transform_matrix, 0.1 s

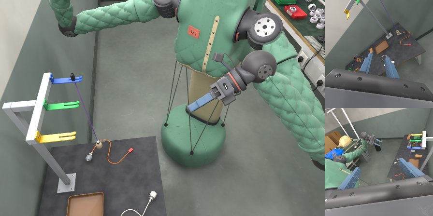R 478 -311 675, 23 90 -37, 96 -27 -5, 110. L 622 201 455, 65 -53 -55, -69 -11 -71, 36. Camera 1039 359 978, -53 -34 -77, -56 83 1
right matrix: 0.148 0.961 0.233 0.478 0.348 -0.271 0.898 -0.311 0.926 -0.052 -0.374 0.675; gripper: 0.110
left matrix: -0.318 -0.695 0.646 0.622 -0.838 -0.113 -0.533 0.201 0.443 -0.711 -0.547 0.455; gripper: 0.036

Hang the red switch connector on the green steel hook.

right matrix: 0.147 0.961 0.233 0.477 0.348 -0.271 0.898 -0.311 0.926 -0.051 -0.374 0.675
left matrix: -0.416 -0.679 0.605 0.623 -0.849 0.053 -0.525 0.173 0.325 -0.732 -0.599 0.421
